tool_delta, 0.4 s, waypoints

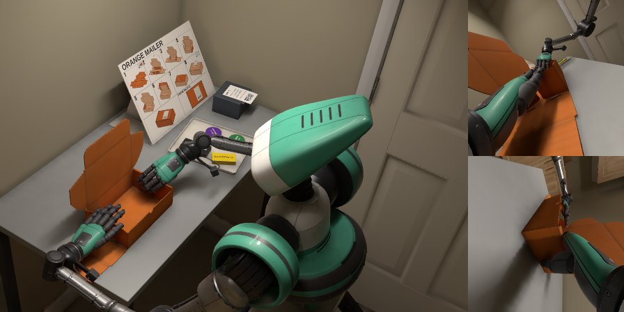R -105 1336 1420, -58 81 12, -41 -16 -90, 6, tips 13 46 124, 20 67 123, 4 67 123, -12 71 121, -28 82 110. L -203 1356 1195, 34 78 52, -32 62 -72, 27, tips 49 -106 74, 27 -143 97, 4 -153 102, -18 -145 98, -39 -124 84. Base. Camera 2158, 8 64 77, 99 -12 0

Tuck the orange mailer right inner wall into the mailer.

R506503511496499498494t507533482i500497500m500498500r500501500 L498507509498503497501t501502502i500500500m500500500r500501501l498508507 B500500500
